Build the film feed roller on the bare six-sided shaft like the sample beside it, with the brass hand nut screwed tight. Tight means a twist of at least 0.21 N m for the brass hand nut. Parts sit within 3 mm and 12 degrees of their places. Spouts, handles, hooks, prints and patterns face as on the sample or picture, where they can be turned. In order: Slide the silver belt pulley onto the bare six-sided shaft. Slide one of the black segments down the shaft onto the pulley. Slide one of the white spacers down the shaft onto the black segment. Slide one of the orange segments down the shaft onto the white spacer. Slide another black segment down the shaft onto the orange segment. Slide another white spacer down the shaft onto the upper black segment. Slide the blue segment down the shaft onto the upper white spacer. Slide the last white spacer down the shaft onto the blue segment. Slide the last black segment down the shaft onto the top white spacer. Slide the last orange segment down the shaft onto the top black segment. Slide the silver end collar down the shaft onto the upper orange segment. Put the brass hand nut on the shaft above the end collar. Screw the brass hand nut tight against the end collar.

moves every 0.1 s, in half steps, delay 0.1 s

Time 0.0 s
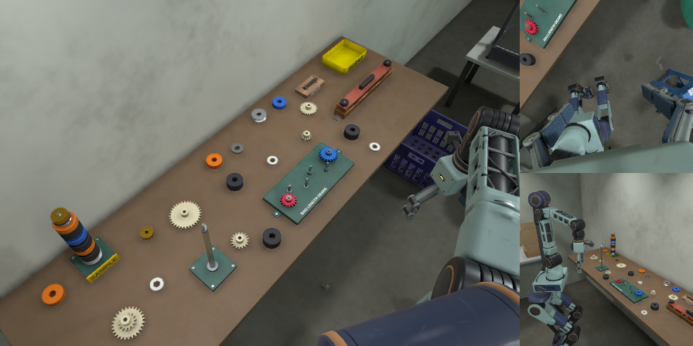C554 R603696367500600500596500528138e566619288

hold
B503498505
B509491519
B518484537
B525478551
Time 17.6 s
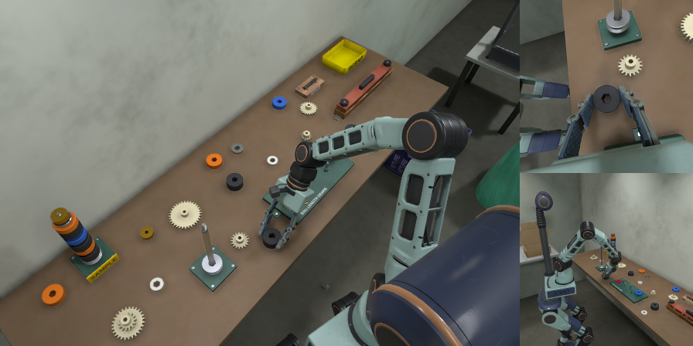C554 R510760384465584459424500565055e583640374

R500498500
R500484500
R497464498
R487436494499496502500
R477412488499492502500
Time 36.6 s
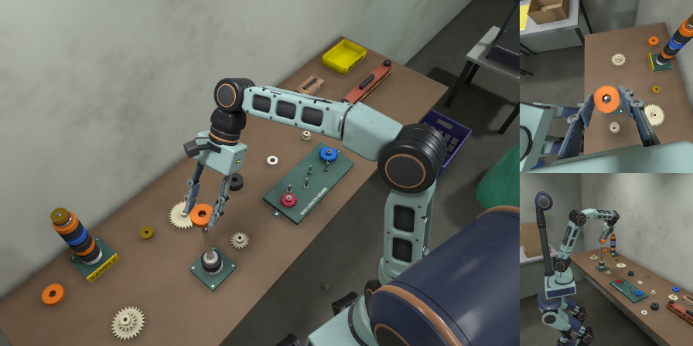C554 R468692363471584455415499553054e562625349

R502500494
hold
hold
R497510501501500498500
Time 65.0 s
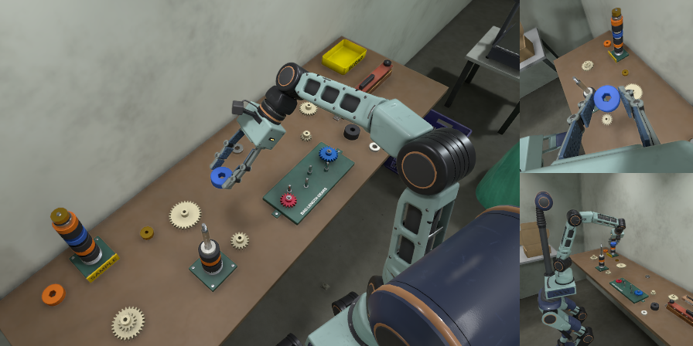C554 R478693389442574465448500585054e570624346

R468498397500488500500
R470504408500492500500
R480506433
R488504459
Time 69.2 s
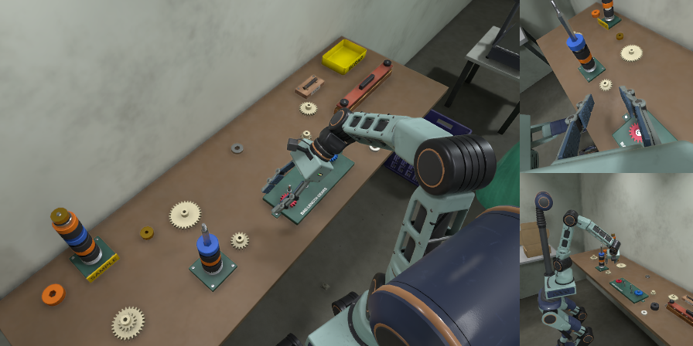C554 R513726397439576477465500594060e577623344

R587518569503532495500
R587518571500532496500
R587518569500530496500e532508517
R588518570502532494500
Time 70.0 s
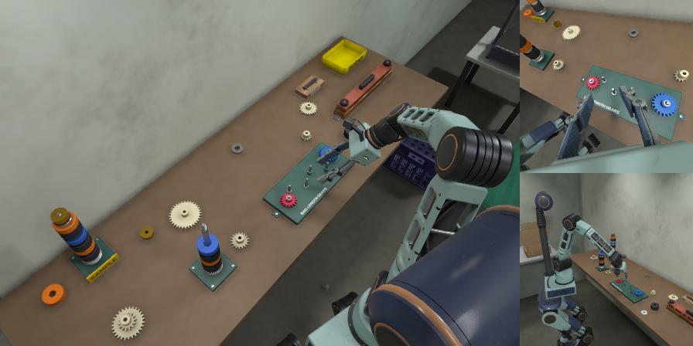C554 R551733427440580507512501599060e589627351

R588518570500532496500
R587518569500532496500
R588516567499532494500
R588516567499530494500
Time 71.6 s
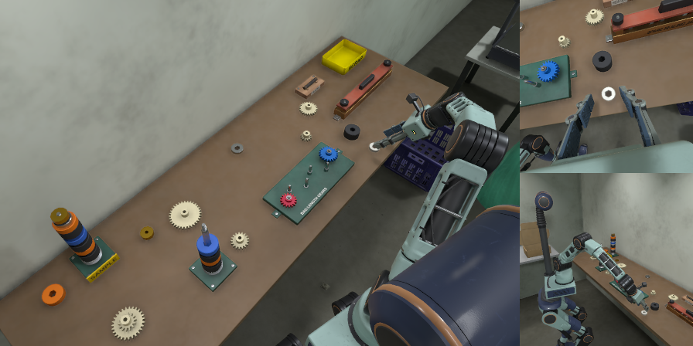C554 R607749471457584534562500579060e608649375

hold
R494512506
R489526510
R484546514
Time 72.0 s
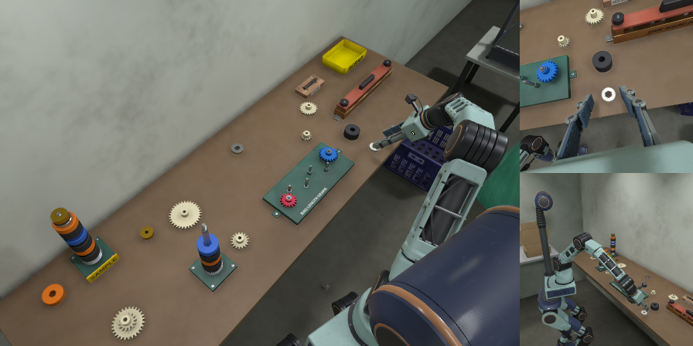C554 R607750471457584534562500579060e608650376

R483556515500500500466
R488544511
R494522506
hold
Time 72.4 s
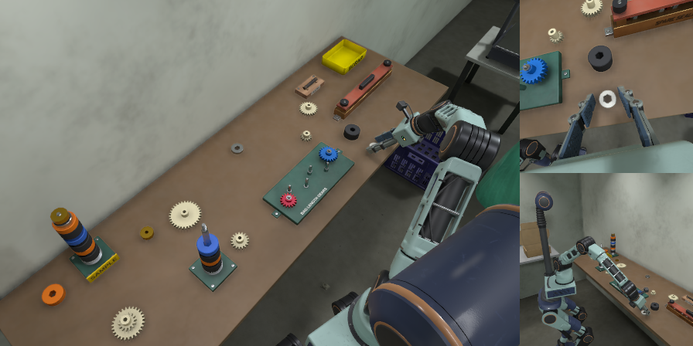C554 R604760474457584534562500579047e608655380

hold
hold
hold
hold
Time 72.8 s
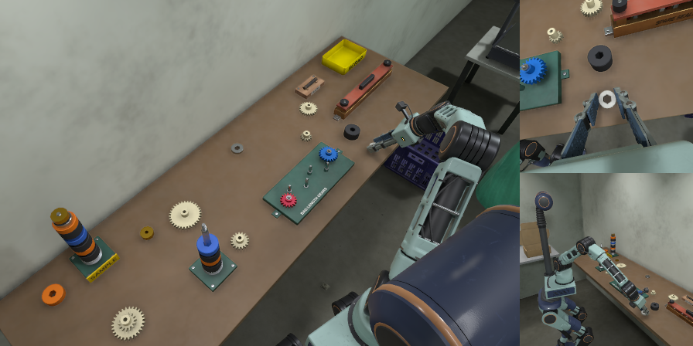C554 R604760474457584534562500579036e608656381

R500498500
R500484500
R495468497
R472450487
R448438477500498500500
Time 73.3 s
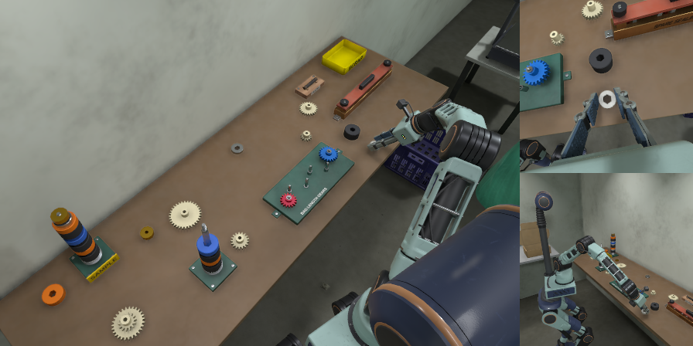C554 R603757474457584534562500579036e608654379

R425442465500492500500
R415456458500488500500
R409462457498482499500
R406462455497476501500
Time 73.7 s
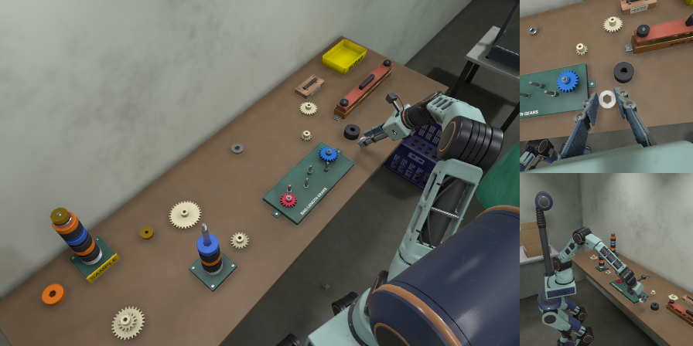C554 R589745467456584533558499581036e600642371

R407464456499470502500
R410464455499468502500
R407460456499466502500
R409460457499464502500
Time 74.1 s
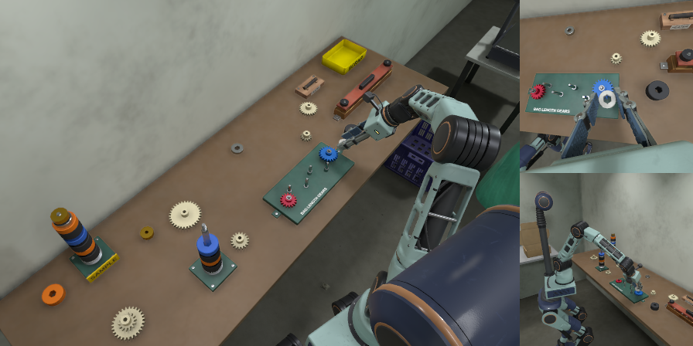C554 R568737457451584523540499591036e593635366

R410462455500464500500
R408462454500466500500
R410462448499466502500
R412460445499464502500
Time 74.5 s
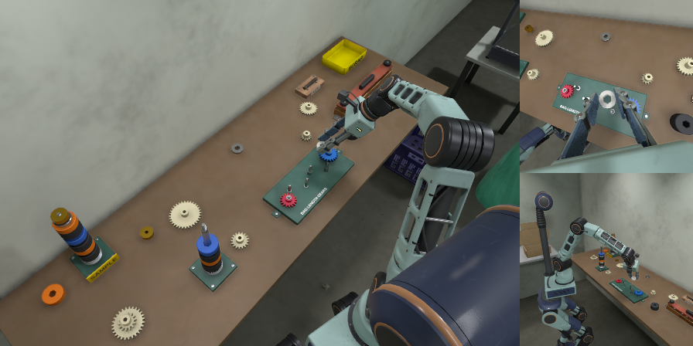C554 R548729447447584509515499599036e587632362

R419460442499464502500
R419460437500464500500
R424462433500466500500
R426462430499466502500
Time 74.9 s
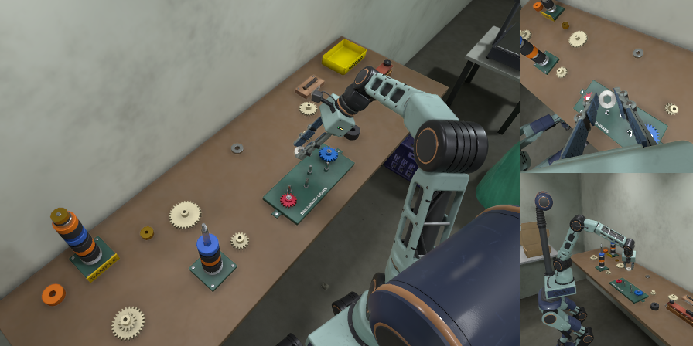C554 R530720434446584495488499599036e581629358

R431462426499466502500
R435460423499464502500
R437460420500466500500
R440462419498466499500
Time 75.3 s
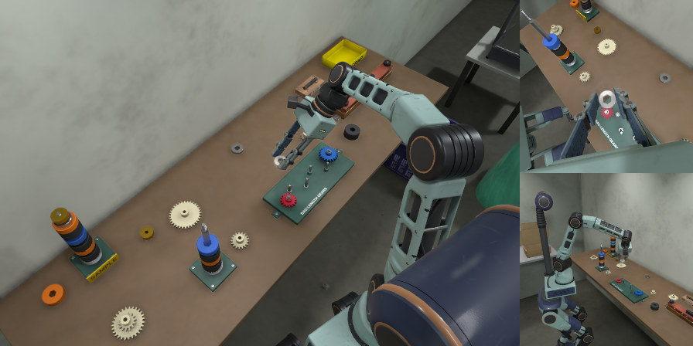C554 R514711418449584481463499593036e576626352

R440462419497466501500
R440462419499466502500
R439462417499464502500
R441462418499466502500
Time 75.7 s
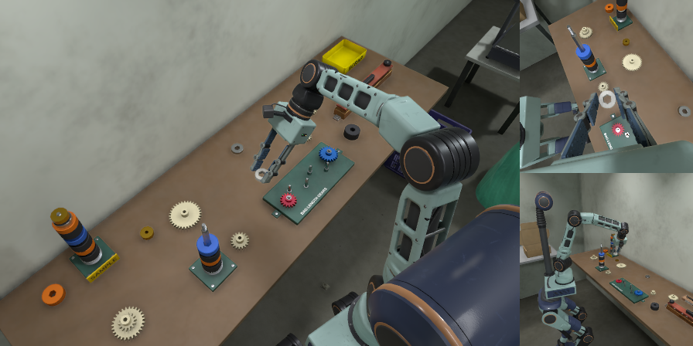C554 R499702397458584467437499578036e570624346

R440462419499468502500
R438462418500470500500
R437468420500476500500
R434476421497480501500
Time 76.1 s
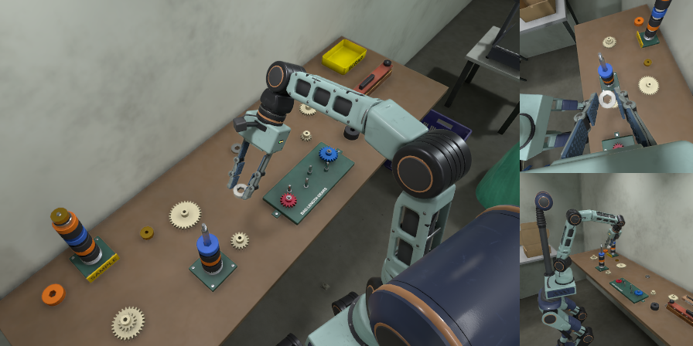C554 R487695382466584459422499563036e567623344

R430488423497486501500
R429500432499492502500
R445504452
R466504471
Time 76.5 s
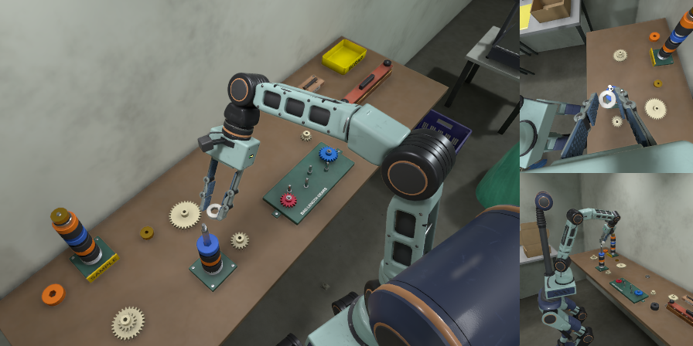C554 R473692365471584455416500554036e562624345

R484504488499500502500
hold
hold
hold
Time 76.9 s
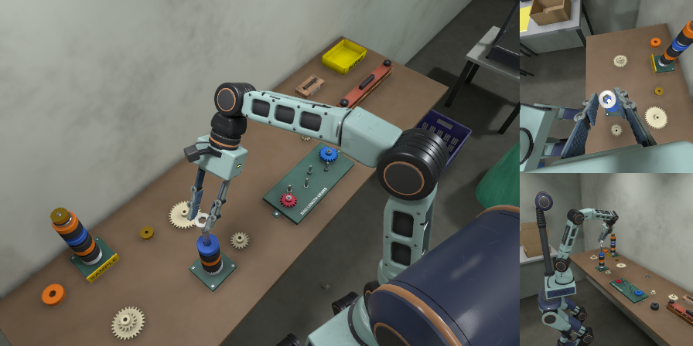C554 R468693361471584454415499553036e561624345

R499510502501500498500
R499520502
R499530502501500498500
R500534500
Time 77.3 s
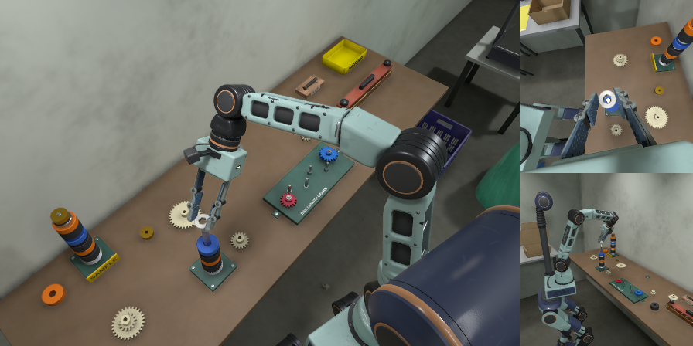C554 R468695361471584454415500553036e560624346

R500534500
R500530500
R500528500
R500532500
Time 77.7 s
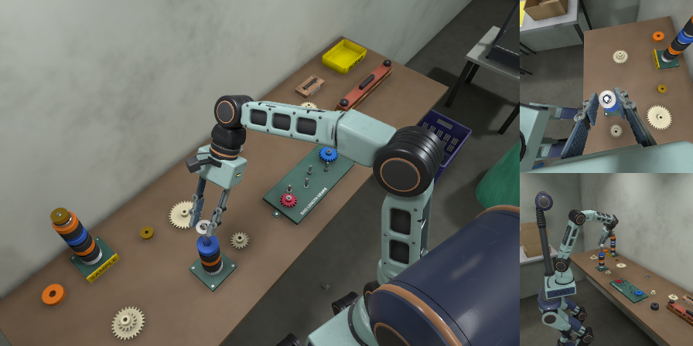C554 R468702361471584455415500553036e560625347

R500544500
R500558500
R500560500
R502552501
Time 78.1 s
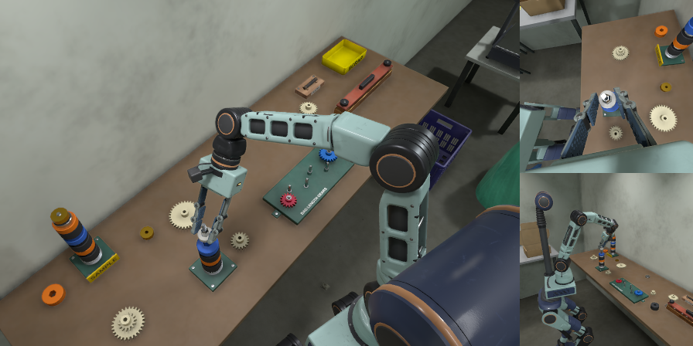C554 R468712361472584455415500553036e559626350

R502534501
R500520500500500500524
R500508500
hold
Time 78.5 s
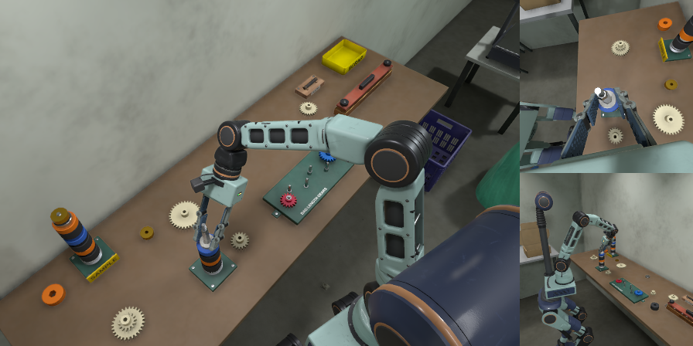C554 R468720362471584454415500553037e558628354

hold
hold
hold
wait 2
R508494514500500500517
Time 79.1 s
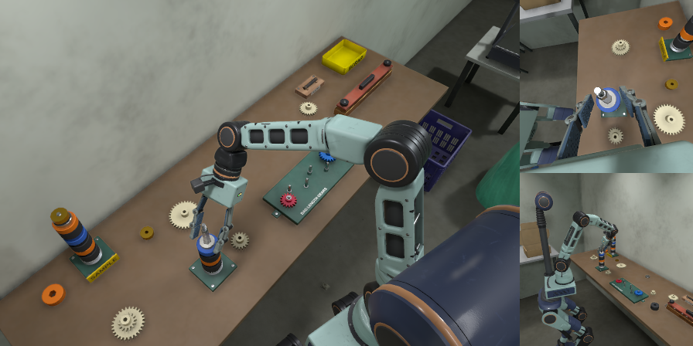C554 R468720362471584454415500553060e558628354

R519488531
R537482554
R553480574500502500500
R567490582501508498500
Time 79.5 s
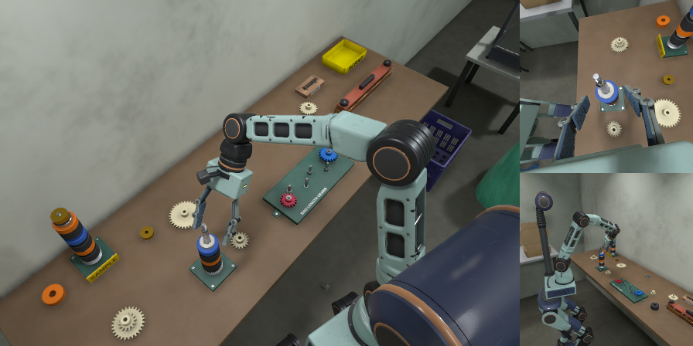C554 R472718368471584455415500553077e560628354

R573504584501512498500
R576516578501518498500
R578522580504524498500
R578520580504530498500
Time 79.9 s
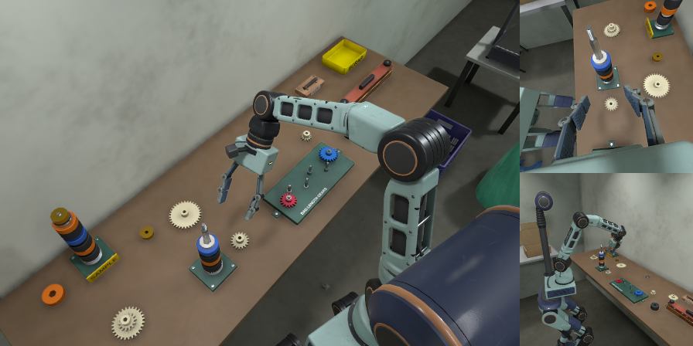C554 R487718386468585458421500561077e566628356

R578520580502532497500
R579522581503534495500
R578522580503534495500
R576520578503534495500
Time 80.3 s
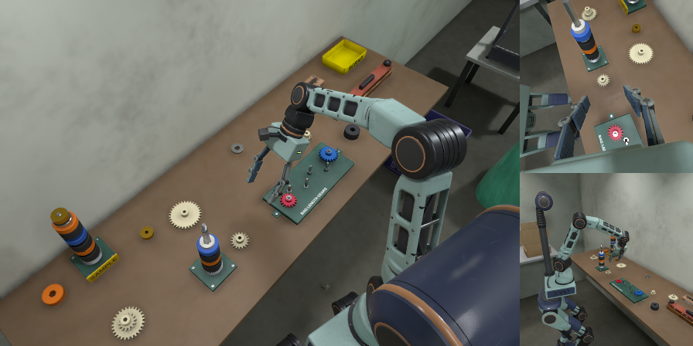C554 R505723403461586468437500578077e572628356

R579520581503536495500
R579520581503536495500
R576520578503534495500
R576522578503534495500
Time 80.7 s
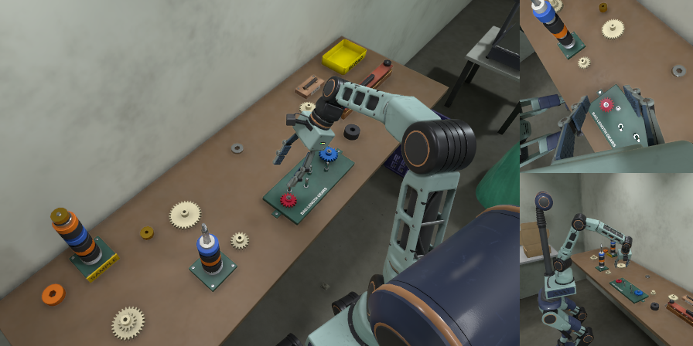C554 R522727421456588481460500592077e577629359

R578520580503534495500
R578520580500534496500
R578522580500536496500
R578522580502536494500
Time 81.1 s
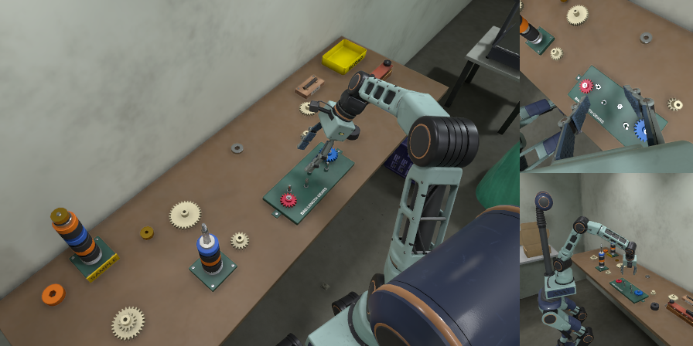C554 R539731438456589493485500599077e581633365

R577520577502534494500
R577520577502534494500
R578522580500534496500
R578520580500534496500
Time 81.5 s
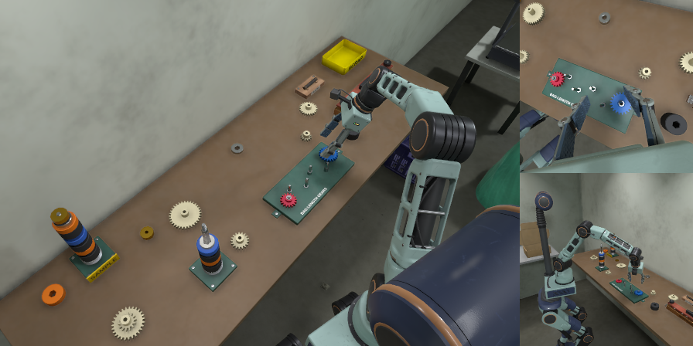C554 R556736456459591504512501599077e585638372

R579522578500532496500
R579520578502530497500
R576522578502524497500
R572524576502516497500
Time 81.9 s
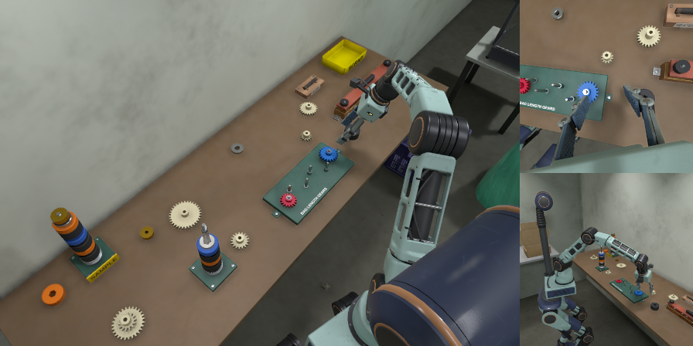C554 R574740473463592513535501594077e590648382

R568528569501512498500
R547528549501508498500
R526526526
R508516510
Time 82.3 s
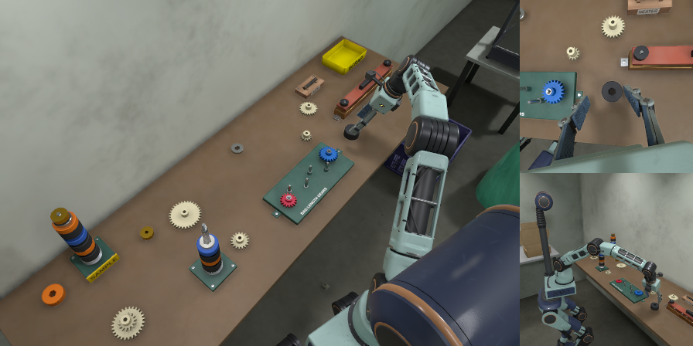C554 R588746487466593516544500590077e594663392

hold
hold
hold
hold
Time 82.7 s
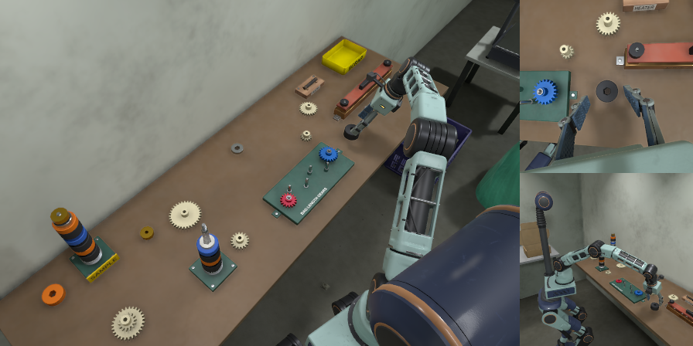C554 R589748489466593517545500590077e595665393

R493510503
R489526507
R482546510
R481556512500500500467
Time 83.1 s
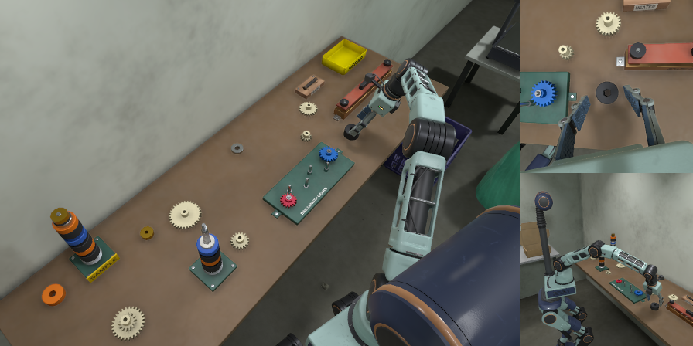C554 R587751489467593517545499590077e594666394

R485544509
R492520505
hold
hold
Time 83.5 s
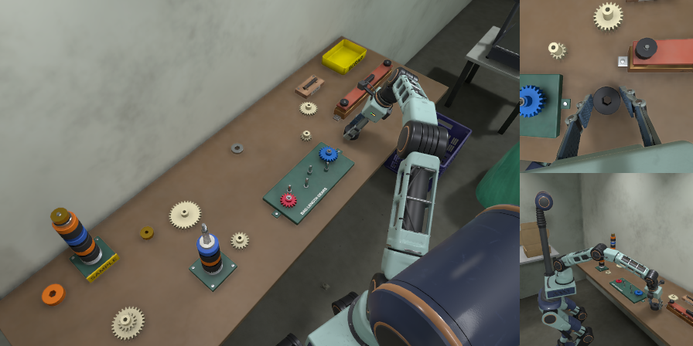C554 R584759491466593517545500590055e593671396

hold
hold
hold
R500498500
R498486499
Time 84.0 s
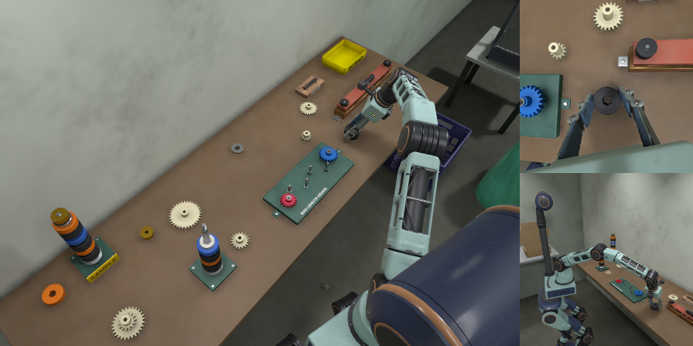C554 R584759491466593517545499590054e593670396

R493468496
R475444484500498500500
R455434470
R435438457500494500500
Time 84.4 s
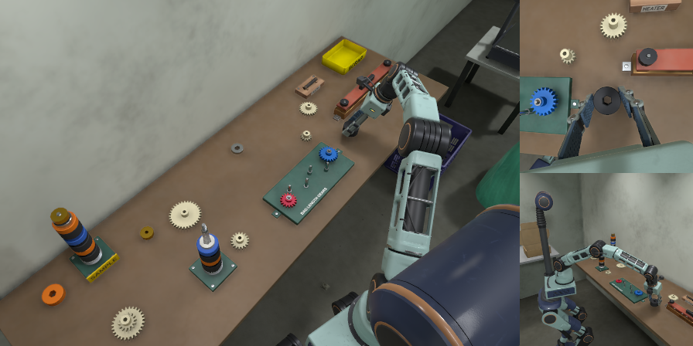C554 R581751489466593517544499590054e592666394

R421450448500488500500
R412458445500484500500
R416458445497480501500
R416458445497474501500
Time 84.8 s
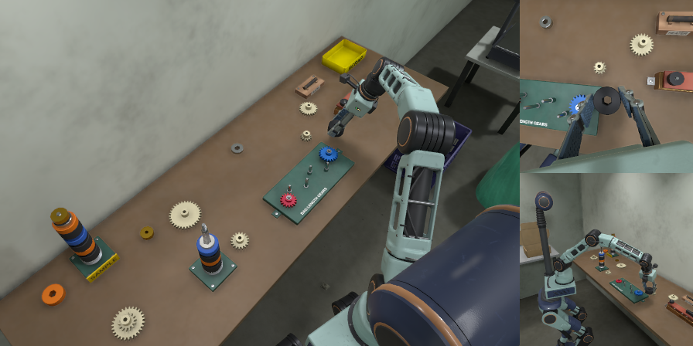C554 R563741478465593515536498593054e585651385

R415456444499472502500
R415456444500470500500
R415456444500468500500
R419460442497470501500
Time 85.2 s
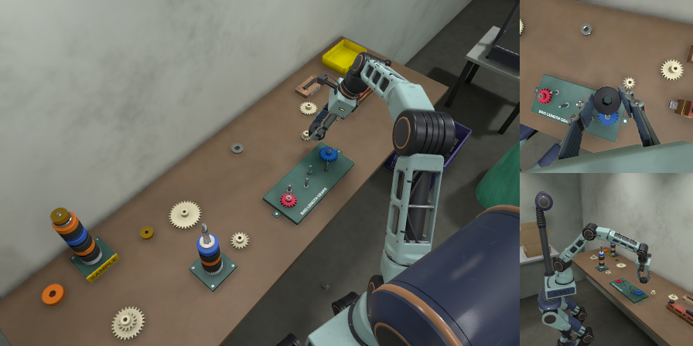C554 R545731465463593507514499599054e579643378

R421458441499470502500
R423456435499470502500
R427456433500470500500
R430456428500470500500
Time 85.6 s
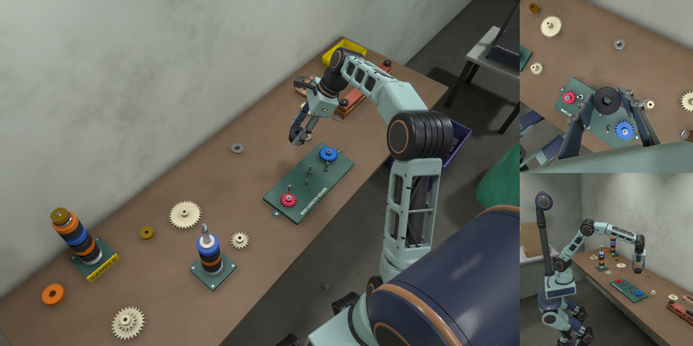C554 R528722452463593498492499600054e574637372

R434456425500470500500
R439456421499468502500
R443456417497468501500
R446458414497470501500
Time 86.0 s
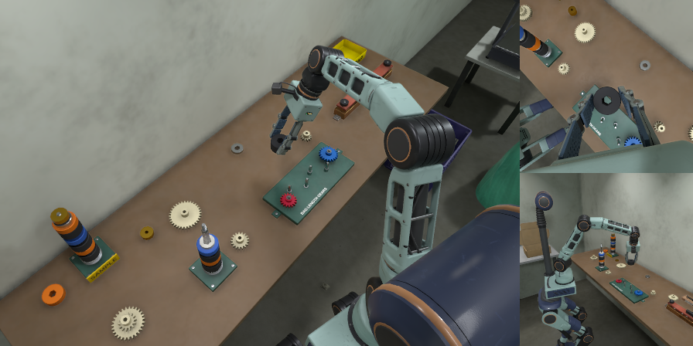C554 R513713435464593489469499595054e570632364

R449458411500470500500
R454458412500470500500
R455456410499470502500
R457458411497470501500
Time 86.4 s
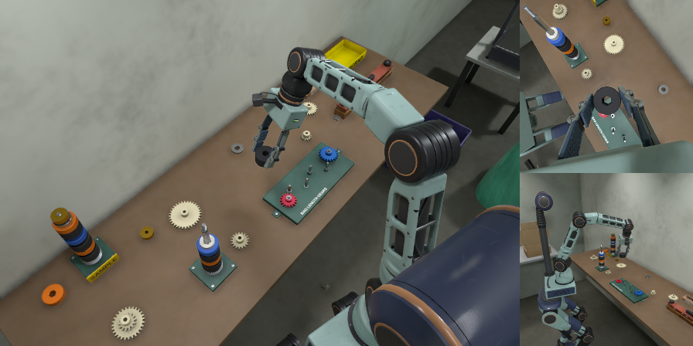C554 R502704415468593482448499586054e568627354

R455458410498470499500
R452458411500470500500
R450460410499470502500
R450468410499472502500
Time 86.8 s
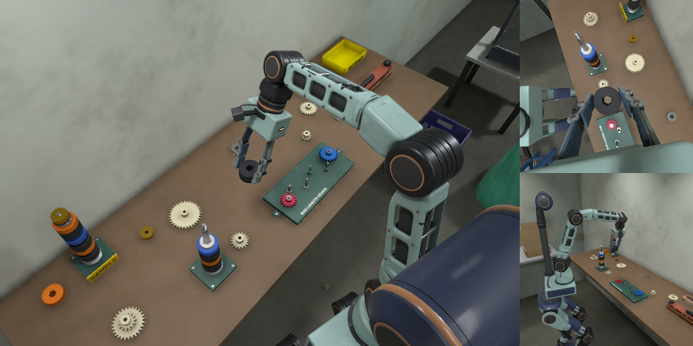C554 R492695395473593475430499571054e565624346

R447474412499474502500
R442482412500478500500
R438490414498484499500
R435498416497488501500
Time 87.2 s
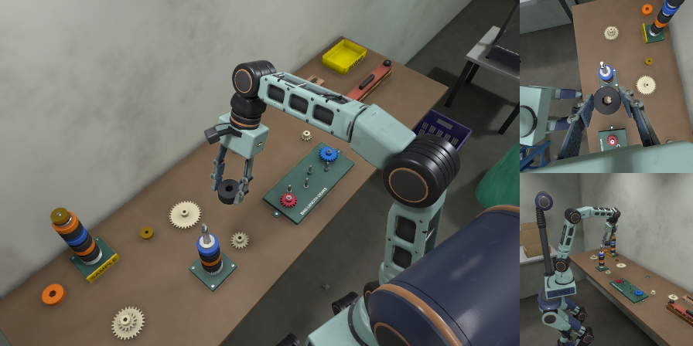C554 R480691376478593470418499557054e562622341

R438504426499492502500
R452504444
R472504466
R488502485
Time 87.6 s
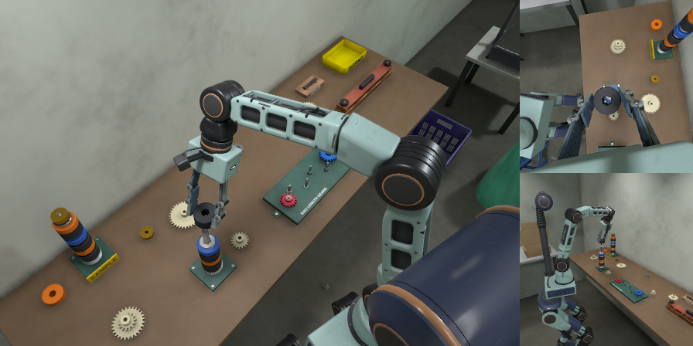C554 R468692361480593469415499553054e558623340

hold
hold
hold
R497510501
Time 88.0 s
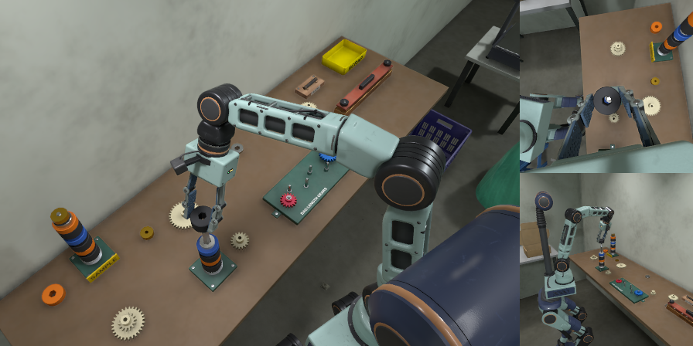C554 R467692360479593469416499554054e558623340

R497522501
R497532501
R500536500501502498500
R500532500
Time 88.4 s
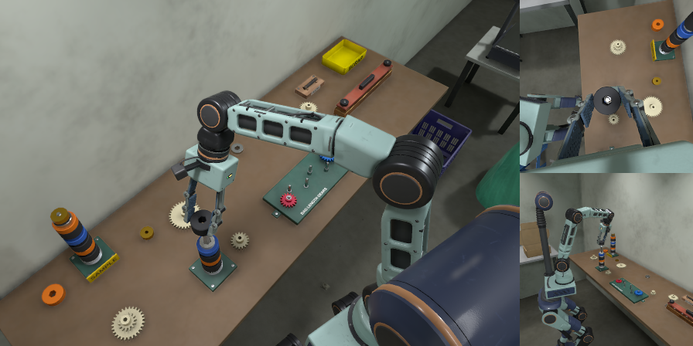C554 R467697360480593469416499554054e558623341

R502528501500500500500
R502534501
R502542501
R500550500
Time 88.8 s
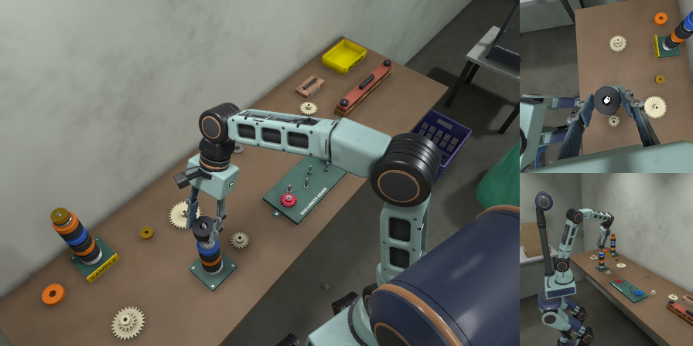C554 R467705360480593469416500554054e557624342

R500554500
R500540500
R500522500500500500523
R500508500
